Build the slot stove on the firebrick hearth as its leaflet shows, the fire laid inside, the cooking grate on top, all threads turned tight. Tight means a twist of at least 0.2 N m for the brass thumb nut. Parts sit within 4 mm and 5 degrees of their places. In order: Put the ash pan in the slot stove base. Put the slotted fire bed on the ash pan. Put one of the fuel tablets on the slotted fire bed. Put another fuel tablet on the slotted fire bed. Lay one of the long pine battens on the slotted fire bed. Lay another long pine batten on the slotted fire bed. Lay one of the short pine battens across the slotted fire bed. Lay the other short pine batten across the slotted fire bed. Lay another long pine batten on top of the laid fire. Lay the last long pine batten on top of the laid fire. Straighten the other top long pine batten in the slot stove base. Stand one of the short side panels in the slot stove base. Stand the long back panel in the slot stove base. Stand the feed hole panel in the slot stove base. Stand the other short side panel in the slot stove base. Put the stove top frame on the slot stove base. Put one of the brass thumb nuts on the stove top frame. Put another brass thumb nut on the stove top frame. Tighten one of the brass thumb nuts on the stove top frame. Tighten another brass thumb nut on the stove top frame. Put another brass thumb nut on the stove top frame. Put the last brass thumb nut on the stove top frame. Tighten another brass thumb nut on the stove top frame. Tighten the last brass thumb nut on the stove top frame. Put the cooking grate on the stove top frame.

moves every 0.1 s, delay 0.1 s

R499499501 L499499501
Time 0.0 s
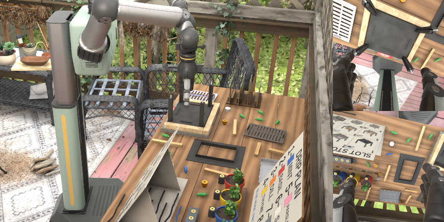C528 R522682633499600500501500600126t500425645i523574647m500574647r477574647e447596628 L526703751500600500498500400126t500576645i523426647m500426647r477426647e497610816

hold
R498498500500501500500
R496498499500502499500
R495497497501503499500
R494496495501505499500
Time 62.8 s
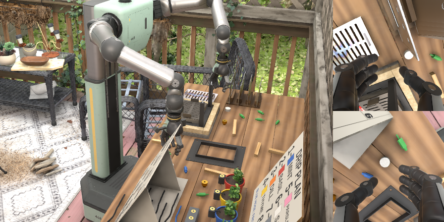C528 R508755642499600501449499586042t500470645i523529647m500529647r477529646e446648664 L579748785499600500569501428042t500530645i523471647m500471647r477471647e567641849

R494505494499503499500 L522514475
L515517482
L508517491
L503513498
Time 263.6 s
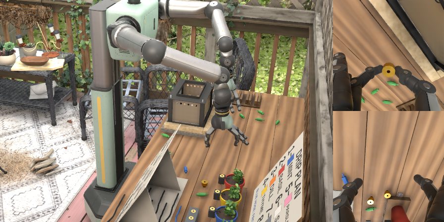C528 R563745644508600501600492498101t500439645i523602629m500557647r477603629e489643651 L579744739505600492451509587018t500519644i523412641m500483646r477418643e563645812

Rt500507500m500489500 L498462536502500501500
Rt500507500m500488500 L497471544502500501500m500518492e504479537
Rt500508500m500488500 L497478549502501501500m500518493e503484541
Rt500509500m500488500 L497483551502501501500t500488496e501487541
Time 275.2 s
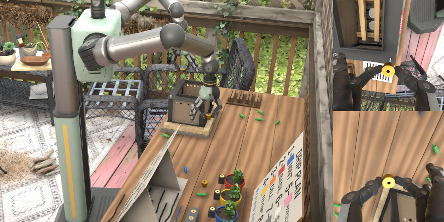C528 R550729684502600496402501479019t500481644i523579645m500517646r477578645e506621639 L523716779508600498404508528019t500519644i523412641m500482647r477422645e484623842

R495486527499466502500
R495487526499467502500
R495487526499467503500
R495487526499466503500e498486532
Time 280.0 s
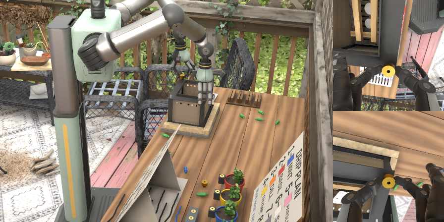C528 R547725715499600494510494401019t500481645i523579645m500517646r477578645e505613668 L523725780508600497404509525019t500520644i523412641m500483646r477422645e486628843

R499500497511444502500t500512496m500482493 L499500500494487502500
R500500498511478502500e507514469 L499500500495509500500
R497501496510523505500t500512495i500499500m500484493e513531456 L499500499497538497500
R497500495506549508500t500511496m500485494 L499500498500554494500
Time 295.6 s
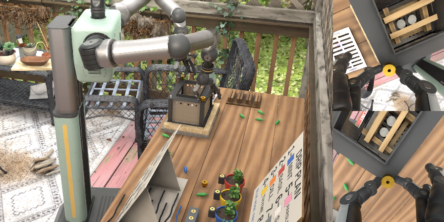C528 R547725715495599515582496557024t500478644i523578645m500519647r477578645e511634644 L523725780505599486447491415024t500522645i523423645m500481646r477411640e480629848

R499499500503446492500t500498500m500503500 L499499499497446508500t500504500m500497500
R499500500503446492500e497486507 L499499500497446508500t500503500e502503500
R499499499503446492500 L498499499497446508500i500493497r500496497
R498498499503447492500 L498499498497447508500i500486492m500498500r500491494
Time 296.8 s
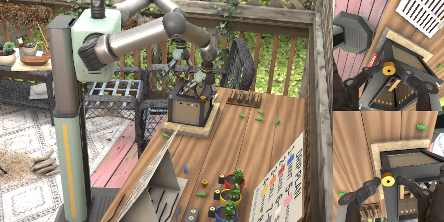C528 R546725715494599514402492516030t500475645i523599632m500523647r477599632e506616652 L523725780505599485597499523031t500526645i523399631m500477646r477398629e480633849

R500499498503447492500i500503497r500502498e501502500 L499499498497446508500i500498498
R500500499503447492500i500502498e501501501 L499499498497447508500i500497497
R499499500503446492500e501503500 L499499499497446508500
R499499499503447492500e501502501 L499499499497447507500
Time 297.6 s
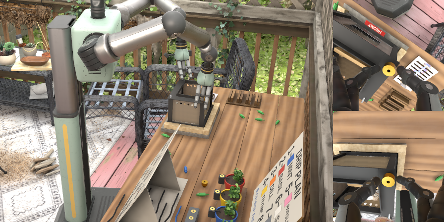C528 R546725715495599515500515401031t500475645i523602629m500523647r477602629e506616651 L523725779506599485460516591031t500526645i523400632m500477646r477397629e480636850

R499499499503447492500e501502501 L499500500497447508500
R499501499503447492500t500502500m500498500 L499500500497447508500t500498500i500497498
R500501499503445492500t500505500m500494500 L499500499497445508500t500494500m500504501
R499500500503447492500t500506500 L499501499498447508500e504502498
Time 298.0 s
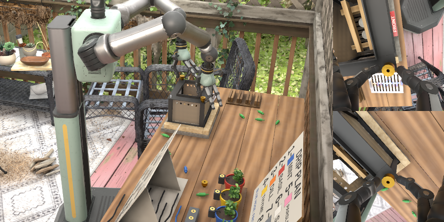C528 R547725715494599515573515433029t500476645i523602629m500522647r477603629e506614653 L523725780505599485406510533031t500525645i523399631m500477646r477397629e480638850

R498500500502464494500t500502499m500496499 L499501500499464506500t500495499m500504500
R499500499t500510497i500497503m500486495r500496503 L499499499499487502500t500497499m500504499
Rt500514495i500494505m500478491r500494505 Lt500492497i500503503m500511496r500502502
R499499499500500500500t500515495m500478491r500494505 Lt500488496i500506505m500516494r500506505
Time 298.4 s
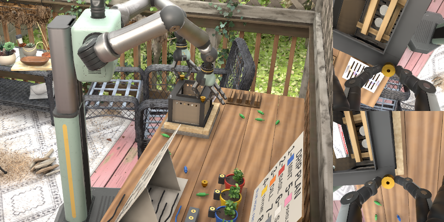C528 R547725715495599515595510469021t500479645i523602630m500517646r477601631e505612655 L523726780505599486400504491023t500521645i523398629m500480647r477397629e481638850

Rt500514495i500494505m500480492r500494505 Lt500488496m500517494r500507506
Rt500512495i500494505m500482492r500494505 Lt500488496i500506505m500516494r500507505
Rt500511496i500493505m500484493r500493505 Li500506505r500506505
Ri500493505m500485494r500493504 L499498498t500489497i500507505m500514495r500507505
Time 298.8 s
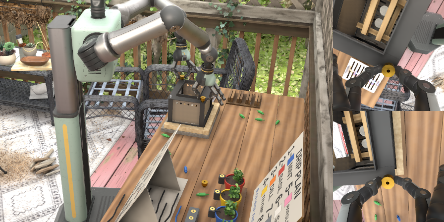C528 R547725715495599515595510469019t500480645i523596635m500517646r477595636e505612655 L523726780505599485400504491020t500519645i523403634m500482646r477404635e481638850

Rt500510496r500493504 L500498497t500490497i500507505r500507504
Ri500496503r500493504 Lr500505503
Rr500493504 Lt500489496i500505503m500515494
Rt500511496i500499501m500484493r500493504 Lm500516494
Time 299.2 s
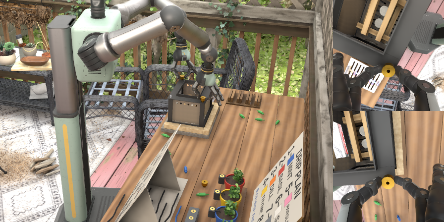C528 R546725715495599515595510469020t500480645i523589640m500517646r477586641e505612655 L523726780505599486400504492020t500519645i523411640m500482646r477414642e481638850

Lm500515494
R499499499500507501500t500512496i500501499m500482493r500496502 L499498497501507498500i500503501
R499499498499529504500 L499498497502528495500i500503501m500514495
R499499498498549507500 L499498497502548493500i500503502e501495498
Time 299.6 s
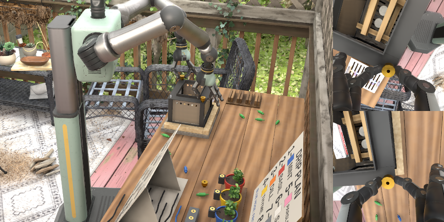C528 R547725715495599515591511460020t500480645i523586642m500517646r477579645e505613654 L523726780505599486400506501019t500519645i523416642m500482646r477416643e481638849

R498499498497556509500 L500498498502557492500i500505502
R498499499497558509500 L500498498503559491500t500490496
R498499499497557508500 L499498498503558490500i500502501m500513495
R497499499498558508500 L499498497502559491500i500502501m500512496e500496500
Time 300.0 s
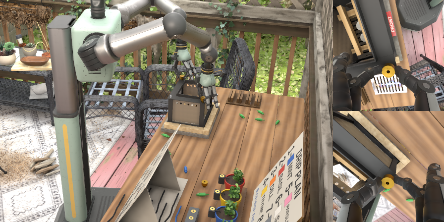C528 R547725715495599515539516409020t500480645i523584643m500517646r477579645e507619650 L523725780505599486427513567019t500520645i523421644m500483646r477416643e481637849

R497499499498557509500t500511496m500484494r500499500 L499499497502558491500
R498499500498558509500 L499499497503558491500t500489496m500513495
R498499500497558509500 L499499497503559491500e502496498
R498499500497557508500 L499499497502558491500
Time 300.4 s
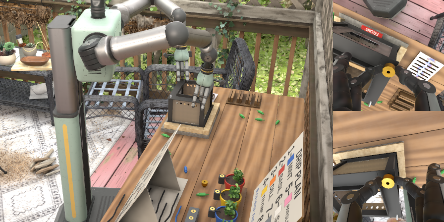C528 R546725715495599515444509418020t500480645i523584643m500517646r477577645e510628646 L523726780505599486518513598019t500520645i523422645m500483646r477416643e481635849

R498499500497557508500t500510496m500485494 L499498497502558491500e501495498
R498499500498558509500 L499499497502559491500
R498499500498558509500t500509497 L499499497503559491500
R498499500497557508500t500509497m500484494e503513501 L499498498503558491500t500487496m500513495e502495497
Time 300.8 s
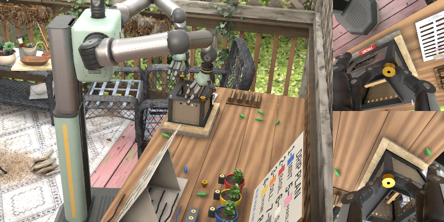C528 R546725715495599514402498479019t500481644i523584643m500517646r477578645e511633644 L523726780504599485581505558019t500520645i523422645m500484646r477416643e481634849

R498499500497557508500e501503503 L499498498503558491500t500487495
R498499500497558509500e501500505 L499499498503558491500m500514495
R498500500497558509500e501500504 L498499498503558491500m500514495
R498500500497558509500e501503502 L499499498502560491500
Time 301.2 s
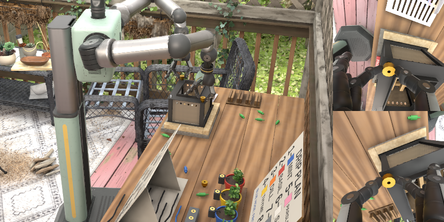C528 R546725715495599514422487561019t500481644i523584643m500517647r477578645e511635644 L523726780504599486597493476019t500520645i523422645m500483646r477416643e481632848

R498500500498558509500e501502503 L499499498502559491500
R498500500498558509500e500499501 L499499498503558491500
R499500500498557508500t500508497m500485494e501502503 L499499498503558491500t500486495m500517494
R499500500497558508500m500486494e501504501 L499499498502559491500t500485494
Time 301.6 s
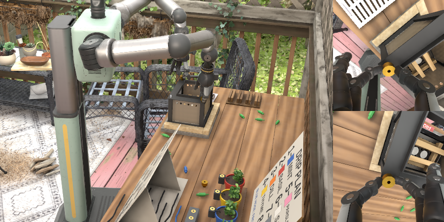C528 R546725715494599514509486599019t500481644i523584643m500517647r477578645e511635644 L523725780504599487532486406019t500519645i523422645m500483645r477416643e481630847

R499500500498559509500e501503502 L499499498502560491500m500518493
R499500500498558508500t500509497m500485493e500501500 L499499498502558491500
R499500499498558508500t500511496m500484493e500501499 L499499498502558491500
R499499499498551507500t500507498i500503498m500489496 L499499498502551492500t500491497m500512497r500497498
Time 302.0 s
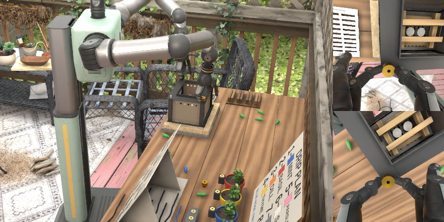C528 R547725715494599515576495565019t500480644i523584643m500517646r477578645e511636644 L523726780505599487456490411019t500519645i523422645m500483646r477416643e481628847

R498499499499529505500t500502500i500501500m500497500 L499499498501529496500t500498499m500503499r500499500
R498498499500503501500t500499500m500501500 L500498498500504500500t500501500m500500499
R499497500501474496500 L499497499498475504500m500500499
R499497500503455493500t500499500m500501500 L499497499498454506500t500501500e501502500
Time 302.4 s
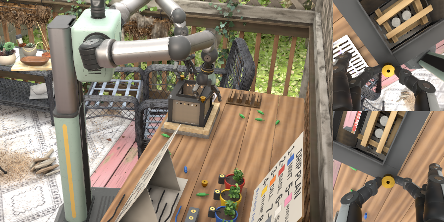C528 R547725715494599515595501531022t500479645i523584643m500518647r477578645e511636644 L523725779505599486425495435022t500520645i523422645m500481646r477416643e481628847

R498498499503447492500i500499501e498486505 L498498500498447508500t500501500m500499500r500501501
R499499498503446492500t500497500i500503498m500504500r500505498 L498499499497446508500t500504500i500495498m500497500r500497498
R499499499503446492500t500497499 L498499499497445508500t500504500
R499499499503446492500i500505497r500506497e497485507 L498500499497445508500t500503500i500496498e501502500
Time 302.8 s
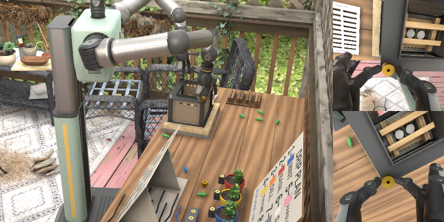C528 R546725715494599515554491584025t500477645i523585643m500519647r477578645e511632645 L523725779505599486484487402025t500522645i523421645m500479646r477416643e481629847

R498499499503446492500t500499500i500510494m500502500r500512493 L499499499498446508500i500491494r500490494
R498499499503446492500i500514490r500514492 L498499499498446508500i500486491m500499501r500492495
R499499499503446492500i500510493m500501500r500514490 L498499499497446508500i500487491r500487490
R499499499503446492500r500511492e496484509 L499499499497446508500i500488492r500492494
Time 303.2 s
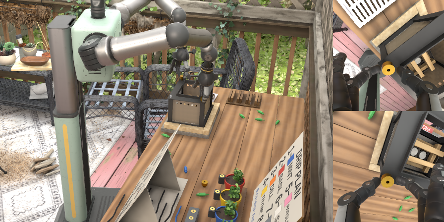C528 R546725715494599515465484592030t500475644i523593637m500523647r477593637e509624648 L523725779504599486569487429030t500525645i523409638m500477646r477410640e481632848

R499499499503446492500i500504496r500508494 L499499499497446508500i500492493
R499499499503447492500i500505495 L499499498498447508500i500494495r500489491e502501500
R499499498503447492500i500506495r500502498 L499499498498447508500
R498499498503446491500e497492506 L499498498498446508500i500496496r500492493
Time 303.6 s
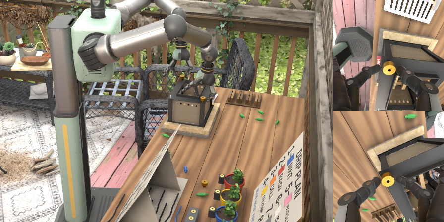C528 R546725715494599514408489538031t500475645i523599632m500523647r477602630e507617652 L523725779504599485600496501031t500525645i523401632m500477647r477403634e481633848

R499499498503446491500e499498502 L499499499497445508500i500496496
R499500498503446492500e500500502 L499499499497446508500
R499499499503445492500e501502501 L499499499497446508500
R499499499503446492500e502503500 L499499499498446508500
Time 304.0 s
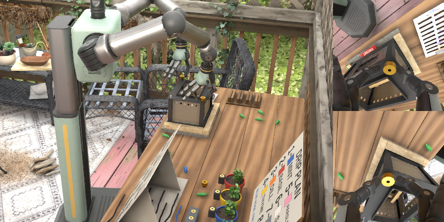C528 R546725715495599515405500468031t500475645i523603629m500523647r477602629e506616652 L523725779505599485574507567031t500525645i523401632m500477647r477398629e480634849

R499499498503447492500e501501501 L499499499498446508500
R499499498503446492500e501501501 L499499498497446508500
R499499499503446492500e501503501 L499499499497446508500
R499499499503447492500e501502502 L499499499497447508500
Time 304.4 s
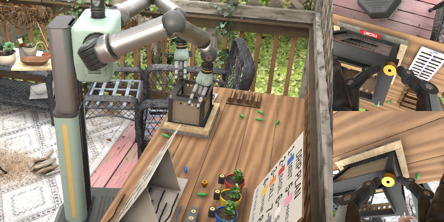C528 R546725715494599515469513406031t500475645i523603629m500523647r477602629e506616651 L523725779505599485491515598031t500525645i523401633m500477647r477397629e481636849

R499500499503447492500e501502502 L499499499497447508500
R500500499503447492500e502503502 L499499499498447508500
R500500499503447492500e501502502 L499500499498447508500
R499500499503446491500t500502500m500498500 L499501499497446508500t500497500m500503500
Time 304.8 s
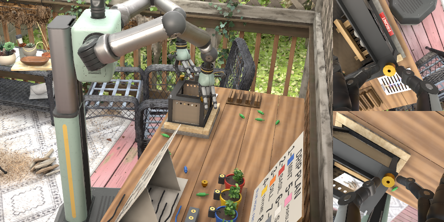C528 R546725715494599515547516413031t500475645i523603629m500523647r477602629e506616652 L523725779505599486422513561031t500525645i523401633m500477647r477397629e481637849

R499501499503446491500t500505500m500495500 L499501500497446508500t500495500m500505500e501502500
R499500500502454493500t500508500 L499500500498454507500t500495500m500505500
R498500500501473496500t500504500m500495500 L499500499499473504500t500495500m500505500
R499500499500491499500t500498500m500495500 L499500499500491501500t500497500m500505500
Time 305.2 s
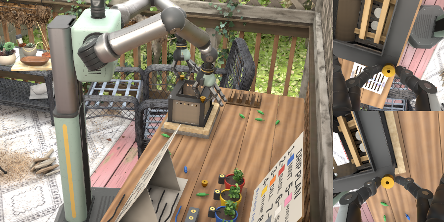C528 R546725715495599515594510467023t500479645i523603629m500520647r477602629e505612655 L523725779505599486400504493023t500521645i523401633m500481647r477397629e481638849

R499500498500499500500t500507497i500499501m500487495r500499501 Lt500497499i500496497m500504498
R499500498t500520492i500496503m500471486r500494505 Lt500485494i500498499m500522490r500504503
Rt500531485i500493506m500459474 Lt500474487i500502501m500537478r500506505
R498499499500501500500t500531484i500493505m500459473r500494505 Lt500469483i500506505m500543472r500506505
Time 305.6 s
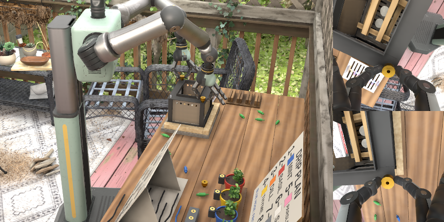C528 R547726715494599515595510470020t500480644i523600631m500517646r477600632e505612656 L523726779505599486401504491019t500520645i523399631m500483646r477399631e481638849

R498499498499517502500t500531484i500494505m500458473r500494505 L499498499501516497500i500507506r500506505
R499499498498540506500t500527487i500494505m500462478r500494505 L499498499502537494500i500505504r500506505
R499499498498554508500t500521491i500493504m500469485r500493505 L499498498502550493500i500504503r500507505e501496498
R498499498498556508500i500493505m500470485r500493504 L499498498503553492500i500503502r500507504
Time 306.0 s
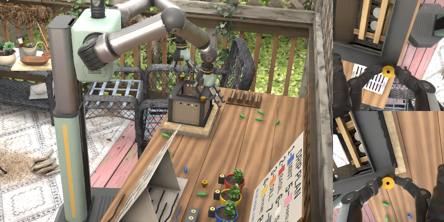C528 R546726715495599515582513444018t500481644i523594636m500517646r477594636e506615654 L523726779505599486402508517017t500518644i523407637m500484646r477405636e481638850

R498499498498557509500t500524489i500496503m500466481r500496503 L500498498503554491500t500471485i500503502m500543472r500507504
R498499499498557509500t500527486m500462477r500495503 L500498498502553492500r500507504e501496498
R497499499497557509500t500530484m500459474r500495503 L500498497502553492500i500502501r500507504
R497499500498556509500t500531484m500458474r500499500 L500498497502554491500r500507504
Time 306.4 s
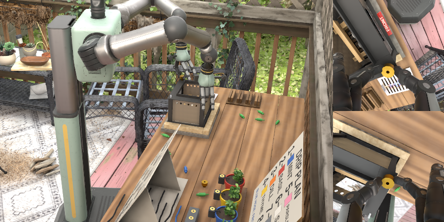C528 R547726715495599515509515402018t500481644i523588641m500517645r477589640e508622649 L523726780504599486445514583017t500518644i523411640m500483646r477414641e481636849

R498499500498557508500r500504497 L500498497502555491500e501497498
R498499500498557508500t500530484 L499498497502554492500i500503502r500504502
R497499500498557509500 L499498496502553492500
R497499500497557509500e504513499 L499498496502554492500e501496498
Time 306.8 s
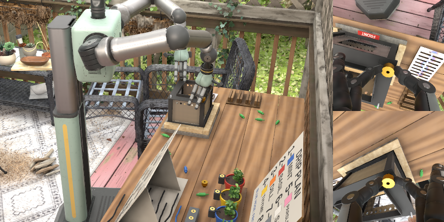C528 R546726715495599515423506437018t500482644i523588641m500517646r477583644e510631645 L523726780504599486533511594017t500518644i523413641m500483646r477421645e481635849

R497499500497557508500 L499498496502554492500e501494499
R497499500497558508500 L498498496502555491500i500499499r500501500e501496498
R497499500498557509500t500528485m500457472e503510501 L498498497502554491500e500496498
R497499500498557509500e502505504 L498498497503554492500
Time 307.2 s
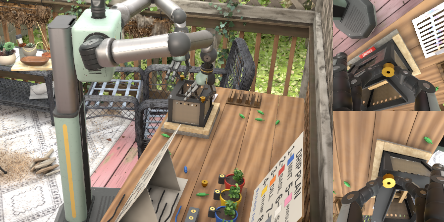C528 R547726715495599514402493517017t500483643i523588641m500517646r477583644e511635644 L523726780505599486591501541017t500518644i523415642m500484646r477422645e481633849

R497499501497557509500e501500504 L498498497503554492500i500502501
R497499501498556509500e501501504 L498498497502554492500
R497499501498546507500 L499498497502544493500
R497499501499530505500t500526486m500456470e500498503 L499498497501529495500i500503501m500541474
